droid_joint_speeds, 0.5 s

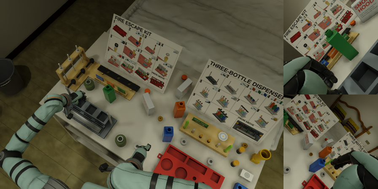R joints 144 40 -73 118 -119 115 -108, 339 48 335, 0 0 -100, 100 0 0, 81, tips 13 -10 103, 18 89 104, 3 90 105. L joints 0 69 23 110 87 -73 27, 475 485 95, 11 2 -99, -99 9 -11, 14, tips 13 -26 104, 18 -52 105, 3 -53 106. Torso joints 169. Base. Camera 198 -53 1192, 39 24 -89, 53 -85 0

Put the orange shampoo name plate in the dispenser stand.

[0.00, 0.00, 0.00, 0.01, 0.00, 0.00, 0.01, 0.00, 0.000, 0.000, 0.000, 0.000, 0.000, 0.000, 0.000, 0.000, 0.000, 1.48, -0.18, -1.04, -1.09, -0.10, -0.23, -0.04, 0.82, 0.000, 0.000, 0.000, 0.000, 0.000, 0.000, 0.000, 0.000, 0.000, 0.001, 0.000, 0.000, 0.000]
